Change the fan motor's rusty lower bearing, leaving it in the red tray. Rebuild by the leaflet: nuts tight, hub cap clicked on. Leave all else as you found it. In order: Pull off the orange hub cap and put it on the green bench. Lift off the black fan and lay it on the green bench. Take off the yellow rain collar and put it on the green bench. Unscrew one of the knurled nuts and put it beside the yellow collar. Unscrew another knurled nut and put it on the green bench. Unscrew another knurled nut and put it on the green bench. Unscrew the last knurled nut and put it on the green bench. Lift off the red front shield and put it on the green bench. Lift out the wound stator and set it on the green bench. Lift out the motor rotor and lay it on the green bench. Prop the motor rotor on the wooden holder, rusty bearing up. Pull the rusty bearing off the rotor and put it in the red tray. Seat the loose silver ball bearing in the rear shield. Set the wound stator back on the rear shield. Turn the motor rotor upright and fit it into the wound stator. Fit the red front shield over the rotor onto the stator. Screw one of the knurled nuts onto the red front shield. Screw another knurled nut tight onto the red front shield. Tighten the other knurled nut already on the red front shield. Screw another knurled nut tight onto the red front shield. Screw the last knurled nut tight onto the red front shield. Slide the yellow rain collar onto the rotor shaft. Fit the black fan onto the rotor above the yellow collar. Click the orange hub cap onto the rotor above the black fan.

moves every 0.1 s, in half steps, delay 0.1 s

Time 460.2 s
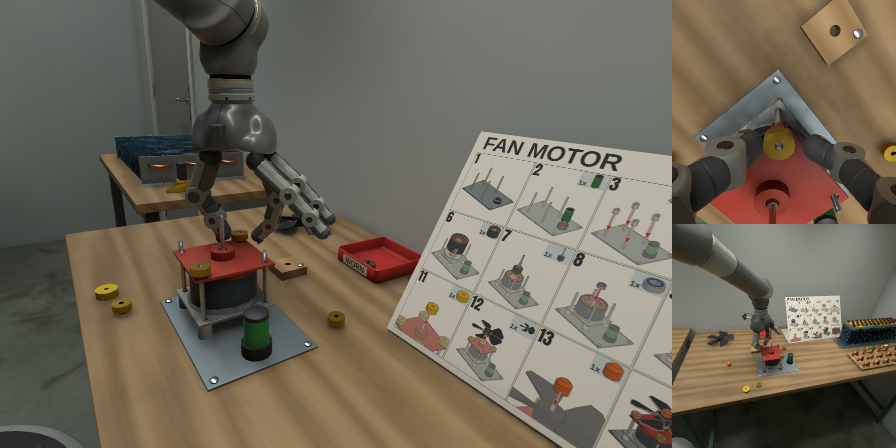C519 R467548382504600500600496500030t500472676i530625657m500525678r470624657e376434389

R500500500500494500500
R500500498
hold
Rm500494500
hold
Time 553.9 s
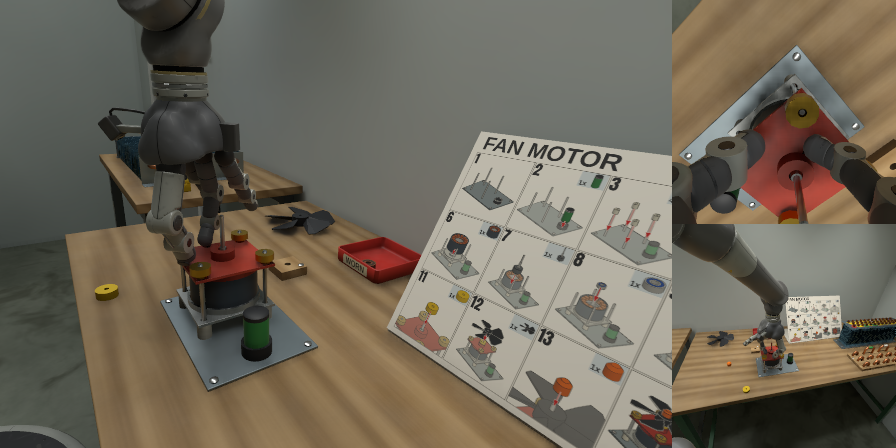C519 R457547369500600505515495599028t500473676i530624657m500524678r470624658e371430373

R466498534
R446498504
R429502511
R435500510t500506499
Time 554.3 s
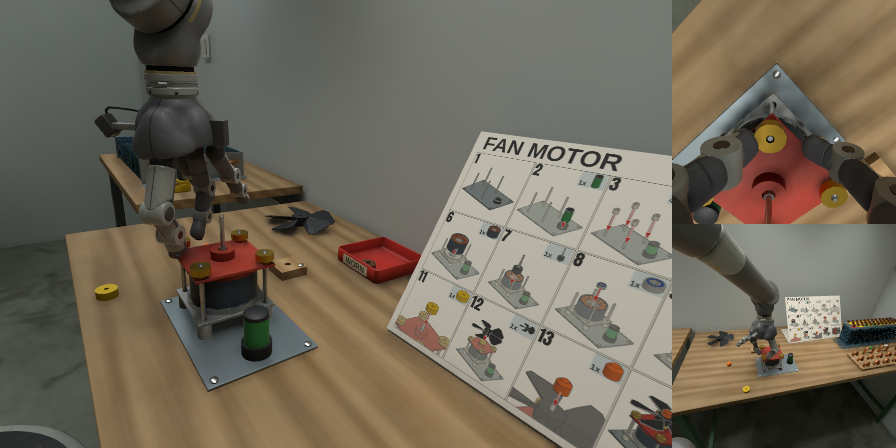C519 R445547374501600504514496599031t500469677i530624657m500524678r470624657e362426374

R470500468
R506502437
R534502464t500501500
R552500497
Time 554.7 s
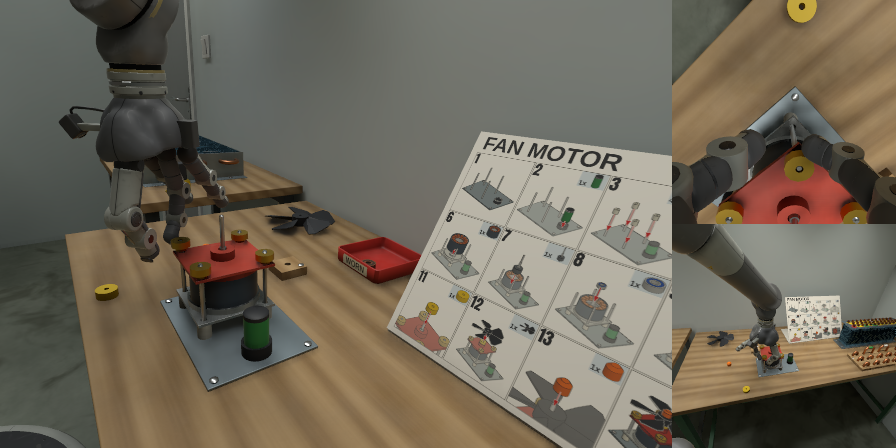C519 R446547367500600505514495599030t500474676i530624657m500527679r470624657e362426372

R570498491m500497499
R562502494m500494498
R528500536
R494498563m500499500
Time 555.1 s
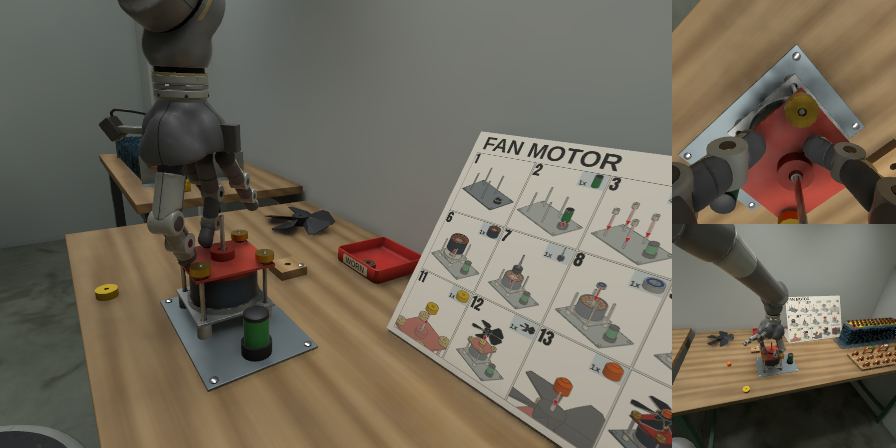C519 R457547369500600505515495599027t500474676i530624657m500524678r470624657e371430373

R466498536
R446500506
R426502509t500501499
R433500511t500505498
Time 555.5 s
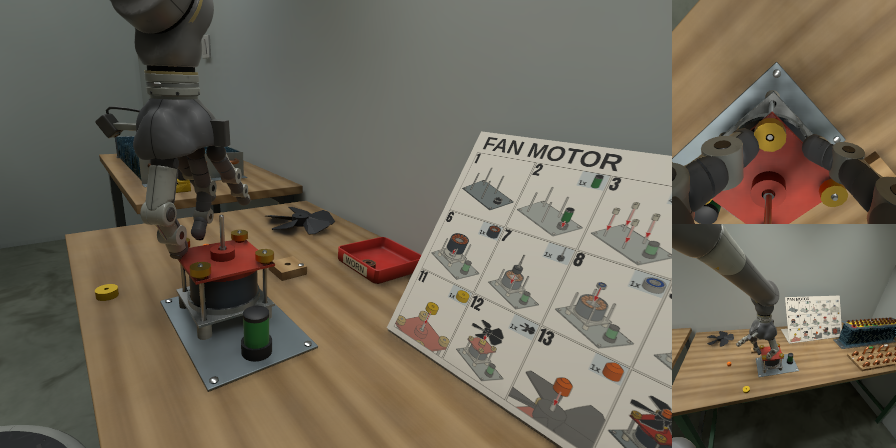C519 R447547373501600504514496599032t500469677i530624657m500524678r470624657e362426374

R468500470t500506498
R506502439
R534500464t500501500
R552500495
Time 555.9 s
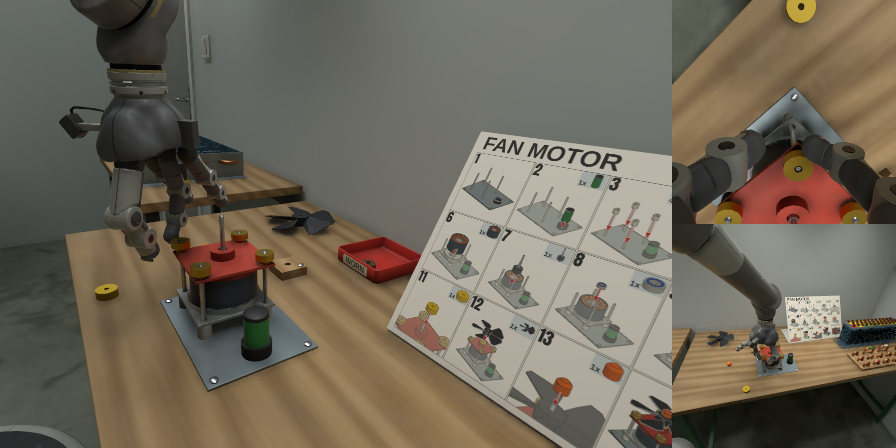C519 R447547367501600505514495599032t500474675i530625657m500529679r470624657e362426372

R569500489
R562502494m500494498
R529500538
R494500565m500499500
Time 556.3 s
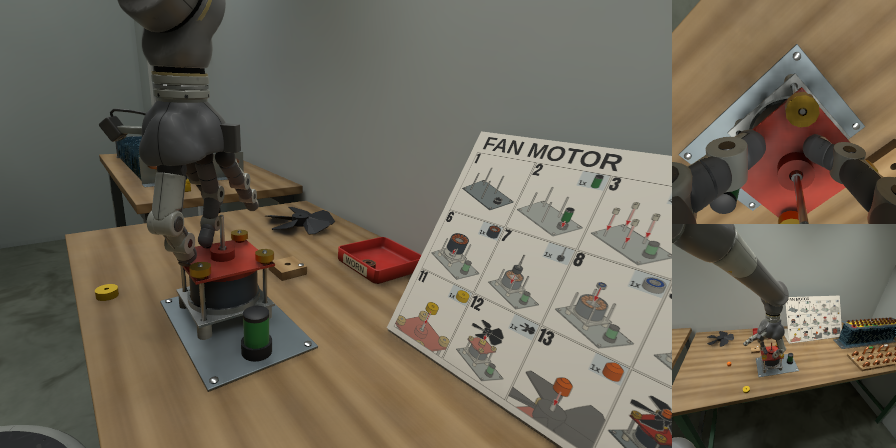C519 R457547369500600505515495599027t500474676i530625657m500524678r470624657e371430373

R466500536
R446500504
R426500509t500501500
R433500511t500505499
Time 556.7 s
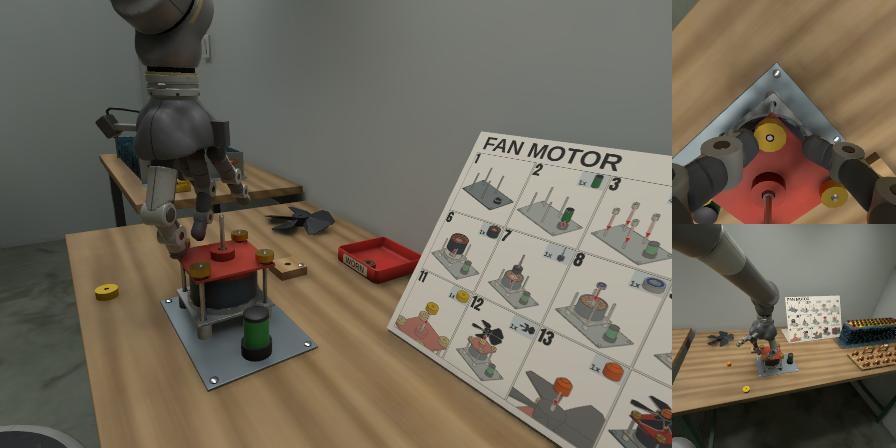C519 R445547374501600504514496599031t500470677i530625657m500524678r470624657e362426374

R470500468t500506499
R506500437
R534500464t500501500
R552500497
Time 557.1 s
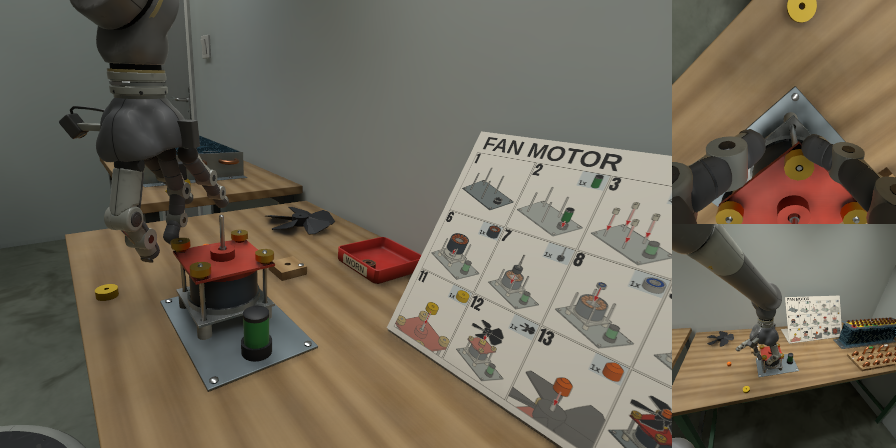C519 R447547367501600505514495599032t500474676i530625657m500529679r470624657e362426372

R570500491
R562502494m500494498
R529500538
R494500565m500499500
